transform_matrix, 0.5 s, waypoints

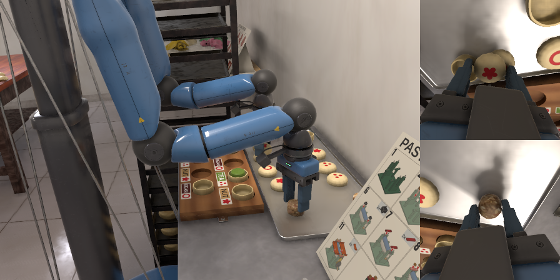R 462 -199 38, 0 0 -100, 42 -91 0, 42. L 441 114 42, 0 14 -99, -47 -87 -12, 62. Base. Camera 242 -934 544, 3 91 -40, 100 -6 -7
right matrix: 0.906 0.424 0.001 0.462 0.424 -0.906 -0.003 -0.199 0.000 0.003 -1.000 0.038; gripper: 0.042
left matrix: 0.883 -0.470 0.000 0.441 -0.466 -0.874 0.141 0.114 -0.066 -0.125 -0.990 0.042; gripper: 0.062
base: 0.000 0.000 0.000

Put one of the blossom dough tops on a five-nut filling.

right matrix: 0.906 0.422 0.002 0.462 0.423 -0.906 -0.002 -0.199 0.001 0.003 -1.000 0.038; gripper: 0.039
left matrix: 0.883 -0.470 0.001 0.441 -0.465 -0.874 0.140 0.114 -0.065 -0.124 -0.990 0.042; gripper: 0.053
